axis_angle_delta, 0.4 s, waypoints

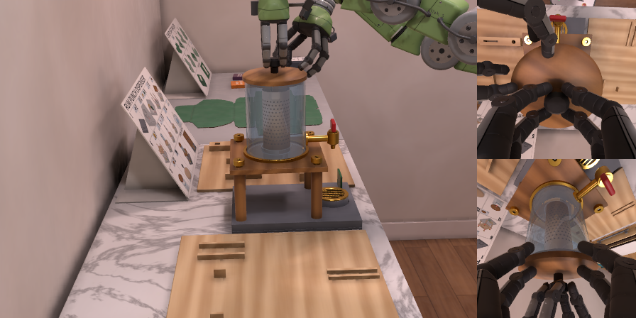R 609 -101 351, 36 51 -78, -82 57 0, 55, tips 19 -36 146, 18 35 146, -18 36 147, -18 -36 147. L 649 -41 378, 0 0 -100, -18 98 0, 11, tips 19 13 146, 18 -13 146, -18 -13 147, -18 14 146. Base. Camera 446 1439 697, 18 -92 -35, -98 -18 -4

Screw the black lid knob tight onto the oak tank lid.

right position: 0.1 0.0 -0.4; rotation: -0.87 0.49 -0.05 0.5; gripper: 5.5; thumb: 0.0 0.0 0.0; index: 0.0 0.0 0.0; middle: 0.0 0.0 0.1; ring: 0.0 -0.1 0.0
left position: 0.1 0.0 -0.1; rotation: 0.00 0.00 -1.00 53.7; gripper: 0.0; thumb: -0.1 -0.3 -0.1; index: 0.0 0.6 -0.2; middle: 0.0 0.5 -0.2; ring: 0.0 -0.6 -0.2
base: 0.0 0.0 0.0
